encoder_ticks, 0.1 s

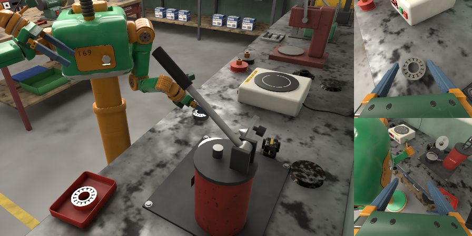R joints 70 58 -11 135 -49 90 2, 221 -71 328, 6 74 -67, 100 -7 2, 80. L joints -15 -11 19 132 -53 -103 -112, 160 378 31, -23 68 -70, 95 31 -1, 80. Torso joints 852. Camera 1079 91 637, -81 16 -56, 22 98 -3
2842,2704,1918,3585,1496,3066,2071,80,1876,1921,2269,3555,1447,874,773,80,852

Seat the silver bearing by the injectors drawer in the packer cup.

2842,2704,1918,3585,1496,3066,2071,80,1865,1916,2272,3533,1459,899,799,80,852
